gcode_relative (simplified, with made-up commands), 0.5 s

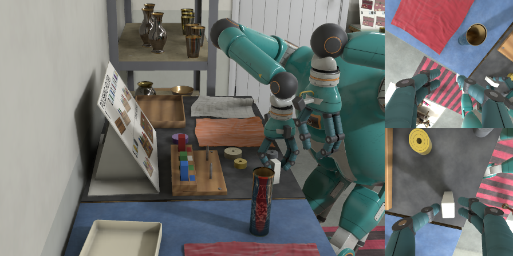R 412 98 55, 1 0 -100, -98 22 -1, 33, tips 0 -25 144, 12 25 146, -12 25 146. L 518 320 225, 0 0 -100, 0 -100 0, 31, tips 0 25 145, 12 -24 147, -12 -24 147. Base. Camera 1267 964 661, -51 -77 -38, -84 55 1

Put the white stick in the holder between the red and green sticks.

T1 G91 G1 X0.0 Y0.1 Z-4.4 A0.0 B0.0 C0.0 S23.5
T1 M100 (thumb) 0.0 6.2 1.7
T1 M100 (index) 0.0 -7.1 0.9
T1 M100 (middle) 0.0 -7.8 0.9
T2 G91 G1 X0.0 Y0.0 Z0.0 A0.0 B0.0 C0.0 S31.6
